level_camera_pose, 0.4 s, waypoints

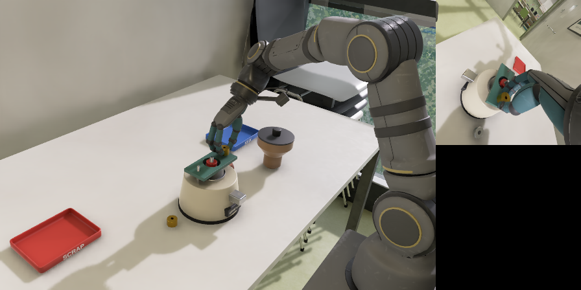R 43 460 782, 0 100 2, -79 1 -61, 17, tips 12 25 104, 20 53 104, 5 54 105. Base. Camera 1334, 3 50 87, 100 -6 0
R511615446500600502421501439017t500500500i500500500m500500500 B500500500

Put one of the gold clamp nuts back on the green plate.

R511615446501600502404500528001t502517494i499494499m499489496
